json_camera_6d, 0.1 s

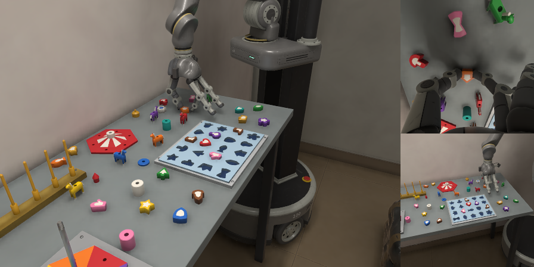R -52 -104 1110, 2 87 49, 90 20 -39, 23, tips 0 -24 176, 30 123 159, 0 22 179, -30 119 162. Base. Camera 1278, -2 -87 -49
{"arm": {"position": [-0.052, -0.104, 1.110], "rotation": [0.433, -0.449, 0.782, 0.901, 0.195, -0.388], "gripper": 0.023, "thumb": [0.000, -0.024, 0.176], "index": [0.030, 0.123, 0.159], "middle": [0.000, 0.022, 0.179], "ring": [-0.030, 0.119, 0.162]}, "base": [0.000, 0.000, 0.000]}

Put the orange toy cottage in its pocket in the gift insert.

{"arm": {"position": [-0.042, -0.106, 1.099], "rotation": [0.488, -0.436, 0.756, 0.872, 0.223, -0.435], "gripper": 0.008, "thumb": [0.000, -0.023, 0.175], "index": [0.030, 0.122, 0.159], "middle": [0.000, 0.017, 0.176], "ring": [-0.030, 0.122, 0.159]}, "base": [0.000, 0.000, 0.000]}
